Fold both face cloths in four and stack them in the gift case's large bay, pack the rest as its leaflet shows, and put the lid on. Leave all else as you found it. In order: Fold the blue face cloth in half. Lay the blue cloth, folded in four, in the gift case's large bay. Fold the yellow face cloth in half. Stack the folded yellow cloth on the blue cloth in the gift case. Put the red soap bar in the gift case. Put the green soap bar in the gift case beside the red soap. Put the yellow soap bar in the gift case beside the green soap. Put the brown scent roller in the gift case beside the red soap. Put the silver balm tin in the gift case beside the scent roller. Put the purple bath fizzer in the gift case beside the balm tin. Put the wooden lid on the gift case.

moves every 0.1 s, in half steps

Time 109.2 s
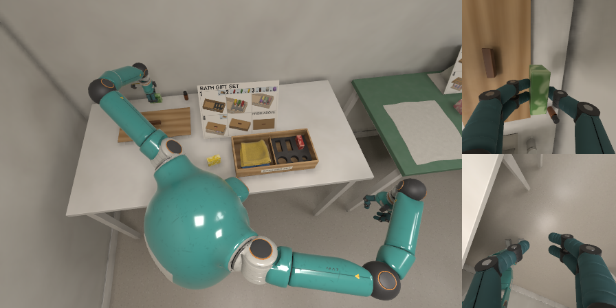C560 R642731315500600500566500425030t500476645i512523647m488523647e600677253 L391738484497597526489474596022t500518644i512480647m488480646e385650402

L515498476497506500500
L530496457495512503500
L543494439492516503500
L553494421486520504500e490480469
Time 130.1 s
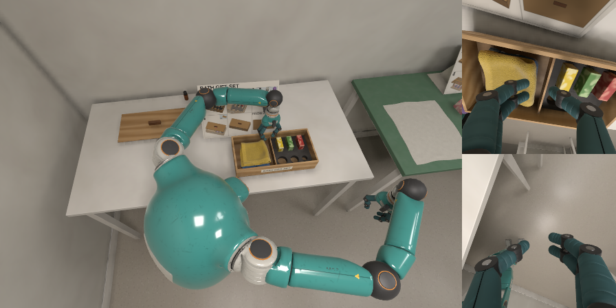C560 R642731315500600500566500425030t500476645i512523647m488523647e600677253 L547740416502599486596502526030t500524645i512477646m488477647e472689430

L378492502501454511500
L374498504498452511500
L376500505498450511500
L376500505499450513500
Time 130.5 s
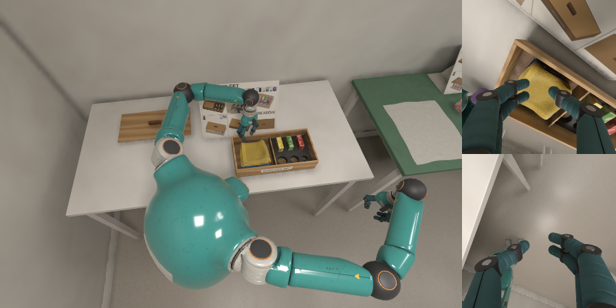C560 R642730315500600500566500425030t500476645i512523647m488523647e600677253 L517739417499599487578509562030t500524645i512477646m488477647e448687436

L376500505499450513500
L376500505501450511500
L376500505502452513500
L376498505502452513500
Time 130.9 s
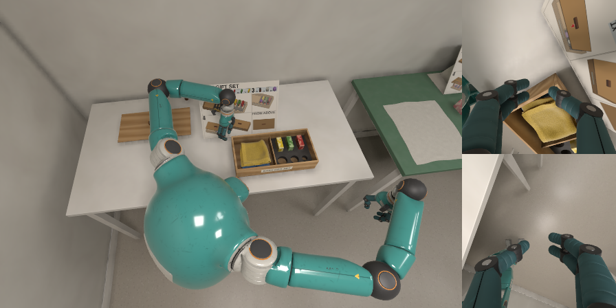C560 R642730315500600500566500425030t500476645i512523647m488523647e600677253 L491739418495599487550514586030t500524645i512477646m488477647e422679434

L378498505505452510500
L376500505506452508500
L376500508506452508500
L376498514509450508500
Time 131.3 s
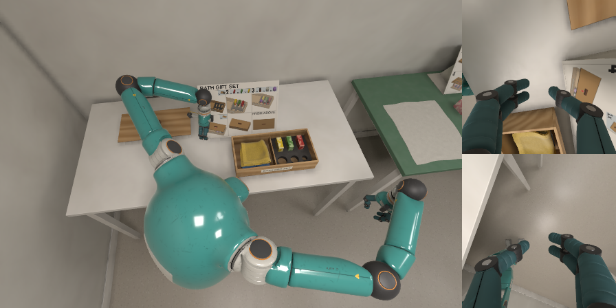C560 R642730315500600500566500425030t500476645i512523647m488523647e600677253 L464739419494599490515511598030t500524645i512477646m488477647e399662421

L380498522512450505500
L382498532513452503500e445414399
L388498543513452501500
L396498555515452498500
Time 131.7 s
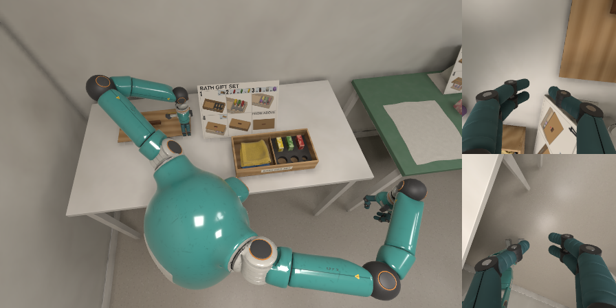C560 R642731315500600500566500425030t500476645i512523647m488523647e600677253 L440739427496600497478502598030t500524645i512477646m488477647e387644400

L411500571520450496500
L430500585521450494500
L453500599521452492500
L470500610522452487500e498516517
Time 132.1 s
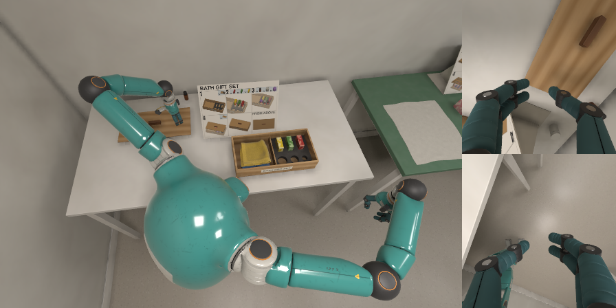C560 R642731315500600500566500425030t500476645i512523647m488523647e600677253 L426739446501599511445491583030t500524645i512477646m488477647e386638393

L479502618523450486500
L487502621522452484500
L491504622521452482500
L497504622520454480500
